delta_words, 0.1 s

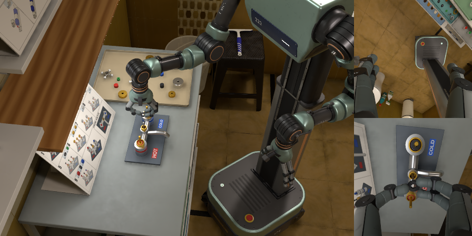R -143 1252 1086, 0 100 0, 100 0 0, 12, tips 0 -15 130, 12 13 130, -12 14 131. L 351 1277 851, 0 100 2, -48 -2 88, 126, tips 0 75 145, 12 -74 147, -12 -74 147. Base. Camera 2244, 0 76 65, 100 1 0

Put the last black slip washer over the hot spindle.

R left 7 near 50 ccw 2 close 12t500504497i500496498m500496498 L right 0 tipaway 0 B500500500
